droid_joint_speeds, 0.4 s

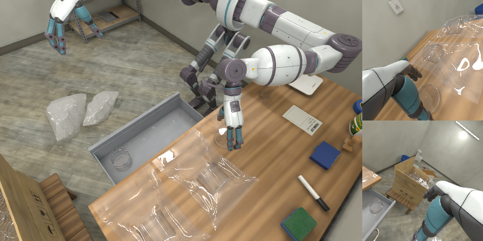R joints 142 18 -78 82 -111 92 -119, 853 67 1142, 0 0 -100, 100 0 0, 119, tips 21 -14 152, 30 130 154, 6 130 155. L joints -37 88 73 124 53 -93 93, 583 575 864, -1 0 -100, -47 -88 0, 119, tips 21 14 152, 30 -130 153, 6 -130 155. Torso joints 281. Camera 1011 771 1544, -39 -43 -81, -75 67 1

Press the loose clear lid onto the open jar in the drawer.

[0.00, 0.00, 0.00, 0.00, 0.00, 0.00, 0.00, 0.00, 0.000, 0.000, 0.000, 0.000, 0.000, 0.000, 0.000, 0.000, 0.000, -0.05, 0.00, -0.10, -0.01, -0.08, 0.10, 0.06, 0.00, 0.000, -0.008, 0.002, 0.000, 0.000, 0.000, 0.000, 0.000, 0.000, 0.000]
